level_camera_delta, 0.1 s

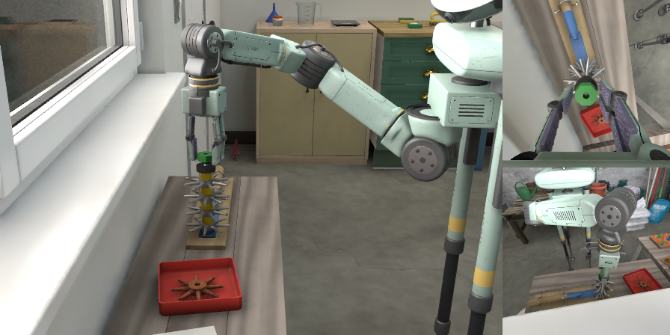R -101 436 1272, 0 100 0, 95 0 -32, 45. Base. Camera 644, 0 35 94, 100 0 0

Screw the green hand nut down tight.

R500500500500493500499 B500500500
